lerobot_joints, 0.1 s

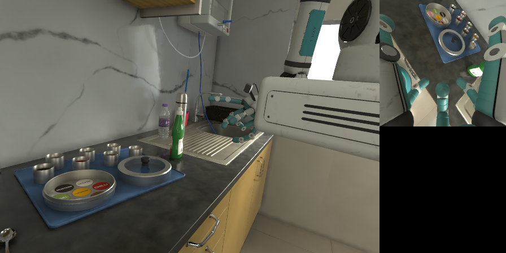R joints 46 30 139 76 49 -50, 413 -98 1049, 49 55 -68, 49 -82 -31, 104, tips 0 -118 127, 112 -36 130, 24 33 147, 12 -17 93, -39 -12 146. Torso joints 854. Base. Camera 7 502 1204, 68 -70 -22, -70 -71 9
{"j1.pos": 45.8, "j2.pos": 29.8, "j3.pos": 138.7, "j4.pos": 76.0, "j5.pos": 49.2, "j6.pos": -50.3, "grip.pos": 66, "thumb_x.pos": 0.0, "thumb_y.pos": -118.4, "thumb_z.pos": 126.9, "index_x.pos": 111.7, "index_y.pos": -36.1, "index_z.pos": 129.7, "middle_x.pos": 24.0, "middle_y.pos": 33.0, "middle_z.pos": 146.7, "ring_x.pos": 12.0, "ring_y.pos": -16.8, "ring_z.pos": 93.3, "little_x.pos": -38.7, "little_y.pos": -12.4, "little_z.pos": 146.3, "t1.pos": 854.4, "forward.pos": 0.0, "left.pos": 0.0, "turn_left.pos": 0.0}

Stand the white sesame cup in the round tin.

{"j1.pos": 43.0, "j2.pos": 29.6, "j3.pos": 138.2, "j4.pos": 73.7, "j5.pos": 44.8, "j6.pos": -38.7, "grip.pos": 66, "thumb_x.pos": 0.0, "thumb_y.pos": -118.2, "thumb_z.pos": 127.6, "index_x.pos": 112.1, "index_y.pos": -36.2, "index_z.pos": 129.4, "middle_x.pos": 23.9, "middle_y.pos": 33.1, "middle_z.pos": 146.3, "ring_x.pos": 12.0, "ring_y.pos": -16.9, "ring_z.pos": 94.2, "little_x.pos": -38.8, "little_y.pos": -12.4, "little_z.pos": 146.3, "t1.pos": 854.4, "forward.pos": -0.1, "left.pos": -0.3, "turn_left.pos": 0.0}
